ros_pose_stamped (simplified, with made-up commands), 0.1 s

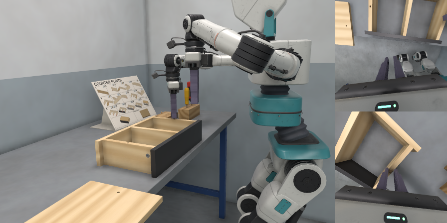R 488 -9 119, 0 0 -100, 26 -97 0, 20. L 354 292 248, 0 0 -100, 0 -100 0, 18. Base. Camera 246 1254 420, 21 -95 -21, -98 -20 -3
right_pose: {position: {x: 0.4883, y: -0.0090, z: 0.1188}, orientation: {x: 0.992, y: 0.129, z: -0.003, w: 0.001}}
right_gripper: {position: 0.0202}
left_pose: {position: {x: 0.3535, y: 0.2922, z: 0.2482}, orientation: {x: -1.000, y: 0.001, z: -0.001, w: 0.000}}
left_gripper: {position: 0.0177}
base: {forward: 0.0000, left: 0.0000, turn_left: 0.000}

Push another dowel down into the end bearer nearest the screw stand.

right_pose: {position: {x: 0.4875, y: -0.0084, z: 0.1248}, orientation: {x: 0.992, y: 0.130, z: -0.003, w: 0.000}}
left_pose: {position: {x: 0.3535, y: 0.2922, z: 0.2479}, orientation: {x: -1.000, y: 0.002, z: -0.002, w: 0.000}}
base: {forward: 0.0001, left: 0.0001, turn_left: 0.000}
